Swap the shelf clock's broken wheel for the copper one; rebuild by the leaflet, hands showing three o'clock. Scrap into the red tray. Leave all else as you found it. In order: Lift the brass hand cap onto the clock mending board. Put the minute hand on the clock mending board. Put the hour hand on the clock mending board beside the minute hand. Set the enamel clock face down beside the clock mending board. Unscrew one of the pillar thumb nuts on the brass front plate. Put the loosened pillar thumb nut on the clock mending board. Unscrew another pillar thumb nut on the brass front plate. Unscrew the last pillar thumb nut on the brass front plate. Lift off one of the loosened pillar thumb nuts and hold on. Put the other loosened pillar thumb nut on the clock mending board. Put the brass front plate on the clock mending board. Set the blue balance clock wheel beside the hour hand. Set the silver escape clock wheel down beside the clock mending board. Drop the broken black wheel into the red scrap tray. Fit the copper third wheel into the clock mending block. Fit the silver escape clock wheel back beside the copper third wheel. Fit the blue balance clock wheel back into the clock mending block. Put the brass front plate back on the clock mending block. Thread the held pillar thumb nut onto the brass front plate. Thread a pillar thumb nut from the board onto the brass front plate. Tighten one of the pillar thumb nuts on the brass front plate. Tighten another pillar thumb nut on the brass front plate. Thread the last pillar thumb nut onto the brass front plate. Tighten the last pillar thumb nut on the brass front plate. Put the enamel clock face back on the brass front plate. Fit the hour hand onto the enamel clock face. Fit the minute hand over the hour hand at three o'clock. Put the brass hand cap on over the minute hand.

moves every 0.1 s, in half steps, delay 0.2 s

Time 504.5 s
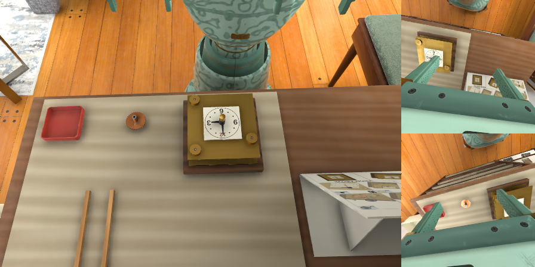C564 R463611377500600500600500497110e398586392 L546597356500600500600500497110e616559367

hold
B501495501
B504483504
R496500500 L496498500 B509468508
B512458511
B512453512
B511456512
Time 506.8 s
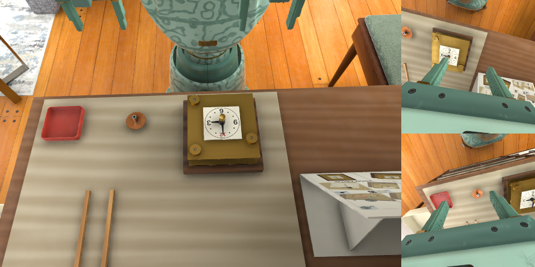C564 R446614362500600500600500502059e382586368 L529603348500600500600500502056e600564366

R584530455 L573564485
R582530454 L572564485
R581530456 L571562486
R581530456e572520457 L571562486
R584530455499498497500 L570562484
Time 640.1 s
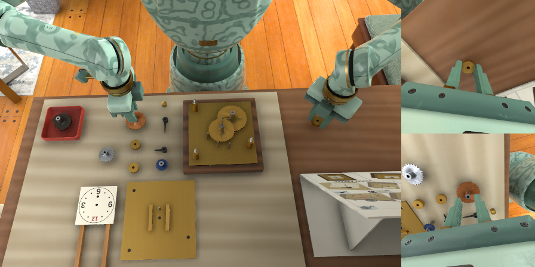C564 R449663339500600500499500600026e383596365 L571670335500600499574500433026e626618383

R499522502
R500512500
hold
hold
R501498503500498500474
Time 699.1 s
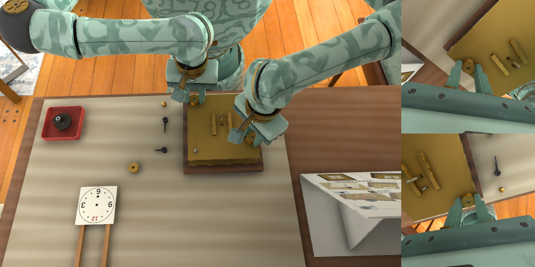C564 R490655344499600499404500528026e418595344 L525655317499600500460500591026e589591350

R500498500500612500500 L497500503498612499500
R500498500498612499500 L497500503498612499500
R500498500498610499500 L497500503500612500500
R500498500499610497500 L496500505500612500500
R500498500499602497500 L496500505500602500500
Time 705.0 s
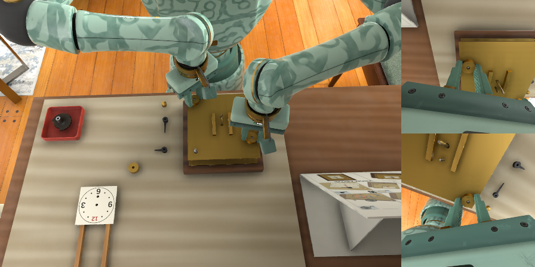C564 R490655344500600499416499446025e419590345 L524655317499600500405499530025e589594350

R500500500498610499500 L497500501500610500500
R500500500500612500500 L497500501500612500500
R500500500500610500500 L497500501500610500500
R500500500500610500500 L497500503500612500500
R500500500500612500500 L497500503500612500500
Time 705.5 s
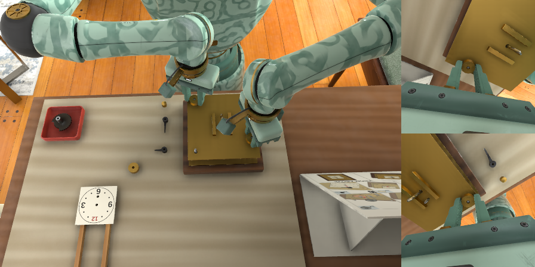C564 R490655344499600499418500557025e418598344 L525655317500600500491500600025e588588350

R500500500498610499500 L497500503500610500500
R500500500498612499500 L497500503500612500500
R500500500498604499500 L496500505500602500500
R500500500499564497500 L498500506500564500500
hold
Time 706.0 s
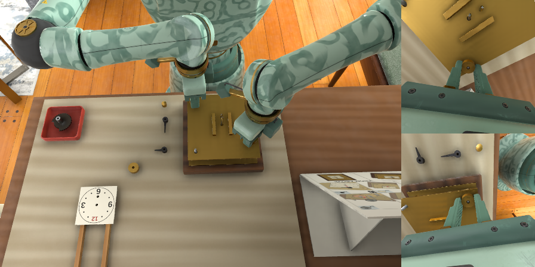C564 R490655344499600499500501600025e418605344 L524655316500600500577501564025e587585350

R500500500500502500500
L498500506500500500500
hold
L499498502
hold
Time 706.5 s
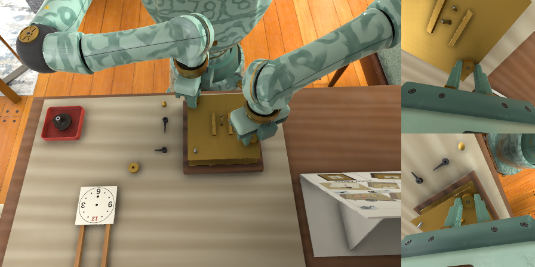C564 R490655344499600499529501596025e418607344 L524655316500600499592501540025e587584350

hold
hold
L499498502500500500500
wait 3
R500500500500490500510 L499498502500492500511
R500500500500452500500 L498500504502452501500
R499500502500410500500 L498500504502410501500
R501498503500392500500 L499500502500394500500
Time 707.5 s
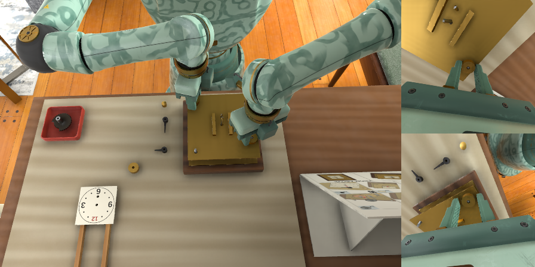C564 R490655344499600499521501598035e418607344 L524655316500600499588501547036e587584350

R501498503500388500500 L499498502498390499500
R499498502500390500500 L501498503500390500500
R499498502500390500500 L500498500499390502500
R500498500500390500500 L500500500499390502500
R500500500500390500500 L499500502500390500500
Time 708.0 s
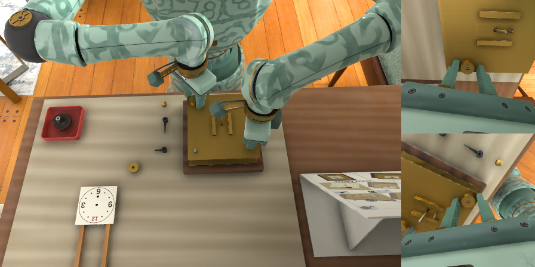C564 R490655344500600499420500560035e418598344 L524655317500600500495500600036e588588350

R499500502500392500500 L499498502500390500500
R499498502500390500500 L500498500498390499500
R501498503499390502500 L499500502500392500500
R499498502499392502500 L499500502499390502500
R500498500500390500500 L502500501500390500500
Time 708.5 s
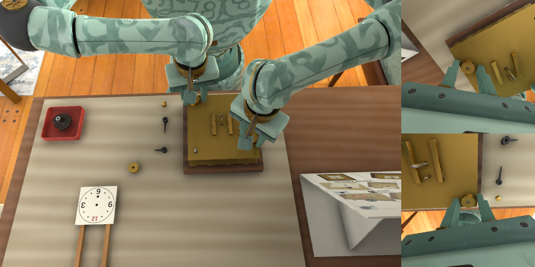C564 R490655344500600499405499470035e418592345 L524655317500600499416500554036e588591350

R500498500500390500500 L500498500500390500500
R499500502502390501500 L499498502500388500500
R499498502502390501500 L499498502500390500500
R500498500500390500500 L500500500500392500500
R500498500500390500500 L500500500500390500500
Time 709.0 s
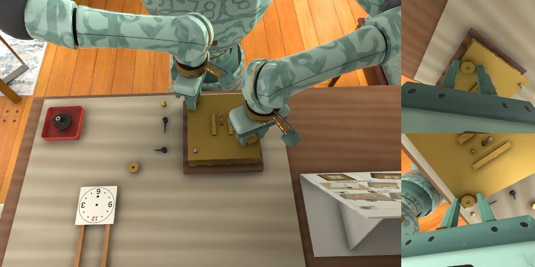C564 R490655344499600499490499400035e420584346 L524655317500600500418500443036e589598349

R501500503502390501500 L499500502500390500500
R501500503500390500500 L499498502499392502500
R499498502500390500500 L499498502499390502500
R500498500500390500500 L502498501500390500500
R500500500502390501500 L500498500500390500500
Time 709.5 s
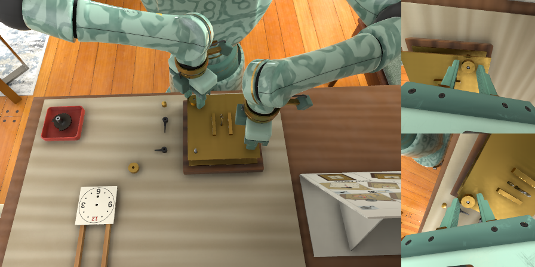C564 R490655344500600499576500435035e421580346 L524655317499600499498499400036e589603349

R499500502502400501500 L499500502500398500500
R499498502500438500500 L499500502500438500500
R499498502500478500500 L499498502500480500500
hold
L500500500
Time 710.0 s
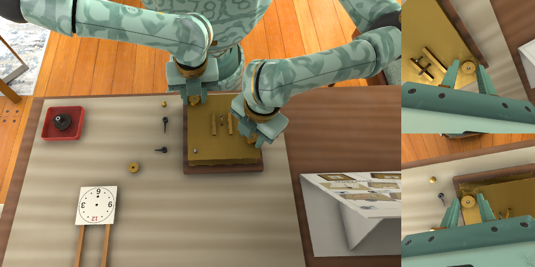C564 R490655344500600499599500510035e422577347 L524655317500600499572500430036e589608349

R500498500500510500465 L500500500500508500464
R500498500500548500500 L499500502500548500500
R499500502500590500500 L499498502500590500500
R499500502500606500500 L499498502500608500500
R499500502500608500500 L499500502500610500500
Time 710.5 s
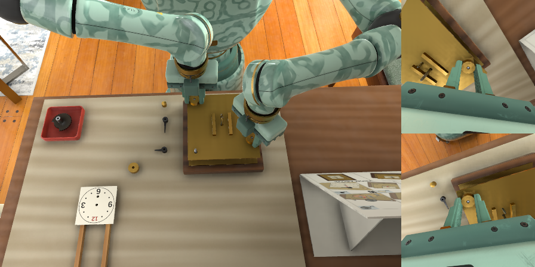C564 R490655344500600499597500474026e421578347 L524655317500600499543500410025e589606349

R499500502498612499500 L501500503499610497500
R502500501500606500500 L501500503499606497500
R500500500500578500500 L499500502500578500500
R500500500500552500500 L500500500500552500500
R500500500500538500500 L500500500500538500500
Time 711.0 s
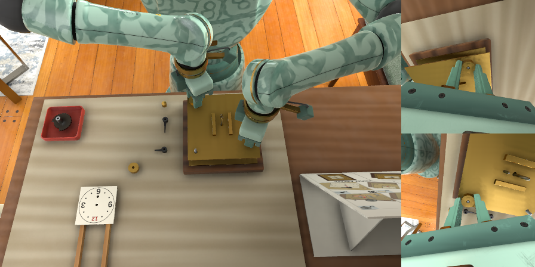C564 R490655344500600499535500406026e420582346 L524655317500600499451499413025e589600349

R500500500500536500500 L500500500500536500500
R500500500500536500500 L500500500500536500500
R500500500500542500500 L500500500498542499500
R500500500500568500500 L500500500498568499500
R500500500498596499500 L500500500501596498500
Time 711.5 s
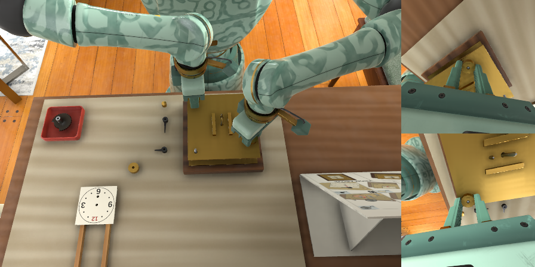C564 R489655344500600499498499400026e420584346 L524655317499600499422499438025e589598349

R500500500498608499500 L500500500501608498500
R500500500500608500500 L500500500498608499500
R500500500500610500500 L498500499498608499500
R500500500500612500500 L498500499498612499500
R500500500498610499500 L497500501498612499500
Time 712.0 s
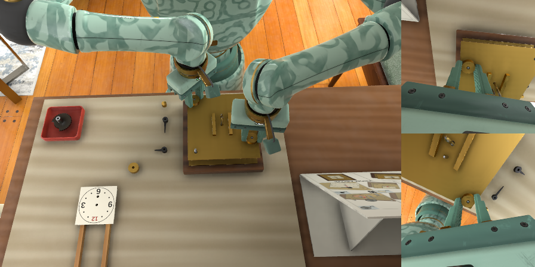C564 R490655344500600499415499448026e418590345 L524655317499600500405499531025e589593350

R500500500498610499500 L497500501499610497500
R500500500500610500500 L497500501499610497500
R500500500500606500500 L497500501500606500500
R500500500500580500500 L497500501500580500500
R500500500500550500500 L497500503500550500500
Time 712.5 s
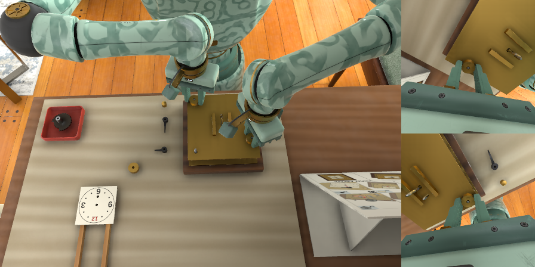C564 R490655344499600499412500548026e418597344 L525655317500600500480500598025e588588350

R500500500500538500500 L497500503500538500500
R500500500500536500500 L497500503500538500500
R500498500500536500500 L497500503500536500500
R500498500500542500500 L497500503500542500500
R500498500500568500500 L497500503500568500500
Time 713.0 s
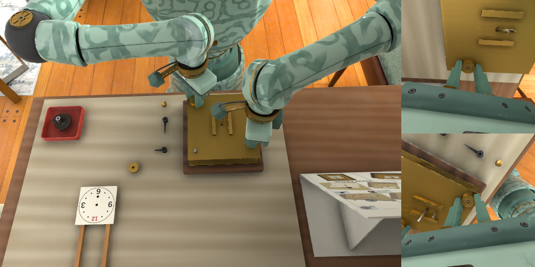C564 R490655344499600499436500577026e418599344 L525655316500600499518501598025e587587350

R500498500500596500500 L497500503500596500500
R500498500498608499500 L497500503500608500500
R500498500498600499500 L497500503500602500500
R500498500498562499500 L498500506502562501500
L498500506502522501500
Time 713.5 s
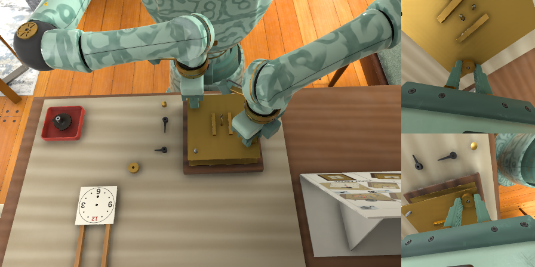C564 R490655344499600499519501598026e418607344 L524655316500600499587501549025e587584350

R499498502500500500500 L499498502500500500500
hold
hold
hold
hold
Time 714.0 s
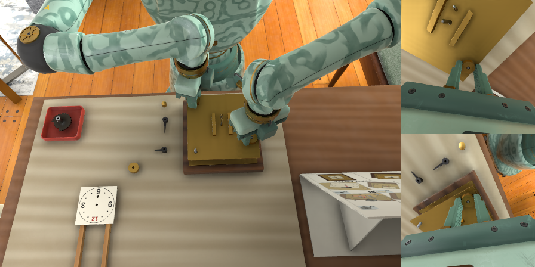C564 R490655344499600499528501596026e418608344 L524655316500600499591501541025e586584350

R499498502500498500510
hold
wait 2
R499500502500458500500 L499498502500456500510
R499500502500416500500 L499498502500414500500
R501498503500402500500 L499500502500402500500
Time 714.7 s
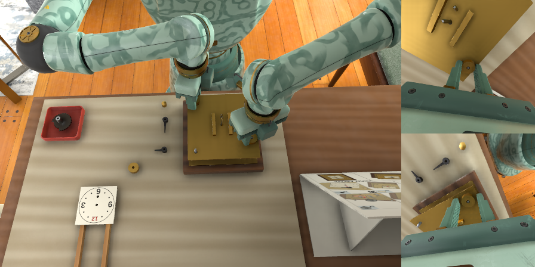C564 R490655344499600499527501596036e418607344 L524655316500600499591501541025e587584350

R502498501500400500500 L502500501499402502500
R500498500500400500500 L500498500499400502500
R499498502500400500500 L499498502502400501500
R499500502500400500500 L499498502500400500500
R500500500500400500500 L500500500499400502500
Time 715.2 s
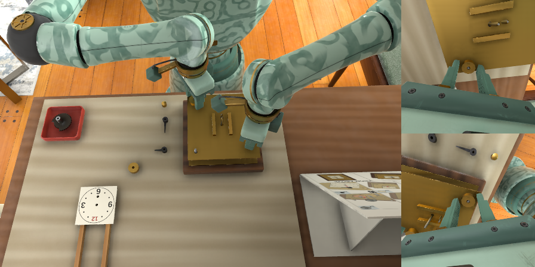C564 R490655344499600499442500581036e418600344 L524655316500600499525501597035e587586350

R502498501500400500500 L502500501499400502500
R501498503500410500500 L502498501500408500500
R499498502500444500500 L499498502500444500500
R499498502500480500500 L499500502500482500500
hold
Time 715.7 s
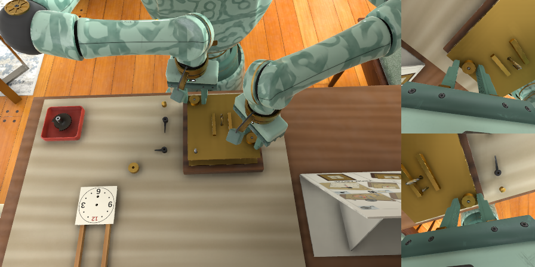C564 R490655344499600499400500501036e418593344 L525655316499600499436500577035e588590350

L500498500500500500500
R500500500500510500500 L499498502500508500464
R500500500500550500500 L499500502498550499500
R499498502500592500500 L500500500499594497500
R500498500500612500500 L500500500501612498500
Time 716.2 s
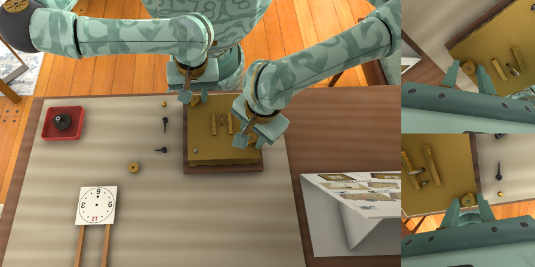C564 R490655344499600499400499495036e418593345 L524655316499600500432500573026e588590350

R500500500500466500500 L500500500499466502500
hold
hold
hold
hold
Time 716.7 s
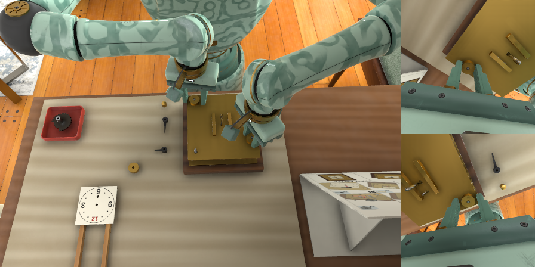C564 R490655344499600499401500516036e418594344 L524655316499600499450500586025e588589350

L500498500500498500511
hold
hold
hold
R499490502 L501490503
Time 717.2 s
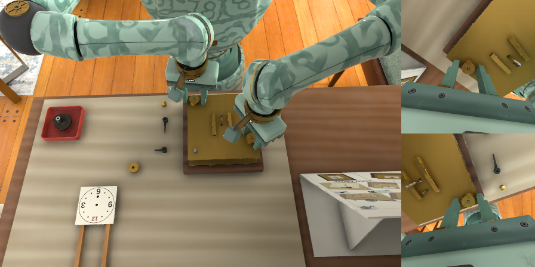C564 R490655344500600499401500515036e418594344 L524655316499600499448500585036e588589350

R498468499 L501466503
R489456491500490500500 L512452507
R472466473500466500500 L545460521
R456482455500440500500 L576476532
R443492444499418502500 L588490537
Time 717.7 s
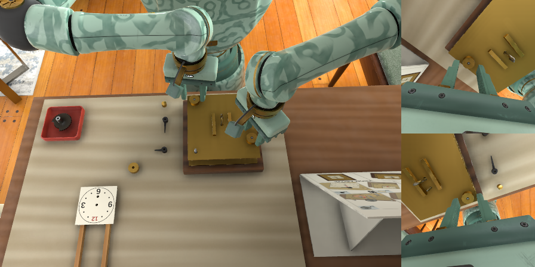C564 R489650343500600499401500512036e417591345 L525649317499600499448500585036e590586351

R434496435499406502500 L592498539
R430498434500404500500 L592500539
R430500434502406501500 L593502541
R429500431499404502500 L593502541
R431502432499402502500 L590502538
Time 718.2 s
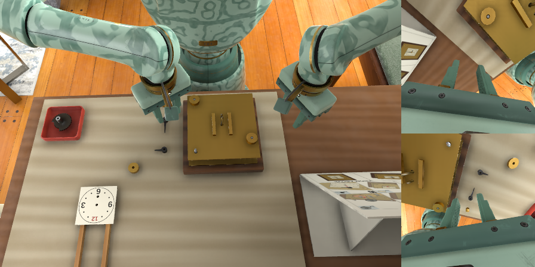C564 R473647327500600499420500440036e405585351 L549646326499600499448501585036e611584365

R436508436500404500500 L576500532
R442522443500414500500 L556500526
R455544457499438502500 L529500514
R472558473499464502500
R486560487500484500500
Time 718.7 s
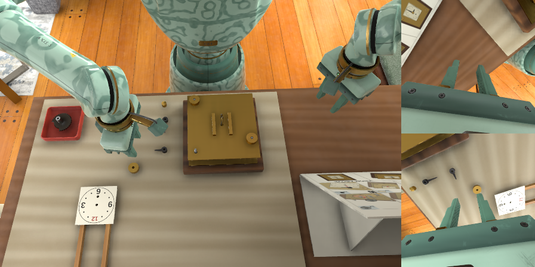C564 R453651308500600500502500400036e400585354 L571646336498600499448500585036e627588384

R493550497 L500500500
R498524499
hold
hold
R501514503
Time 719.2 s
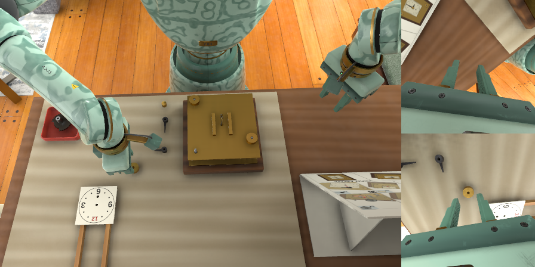C564 R450663305500600500513500401036e400591353 L571647336499600499448500585036e627588384

R501528503498500499500
R502530501
R501528503
R499526502
R499522502
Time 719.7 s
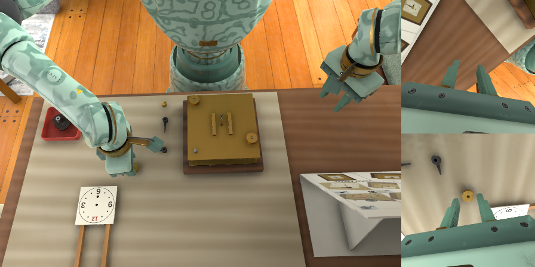C564 R451668305500600499513499401036e400594352 L571647336499600499448500585036e627588384

R500514500
hold
hold
hold
R499498502500500500465
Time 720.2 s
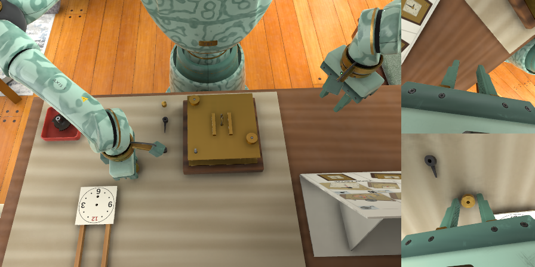C564 R451673305500600499513499401036e400596352 L571647336499600499448500585036e627588384

hold
hold
hold
R500482500
R502454501
R504428502
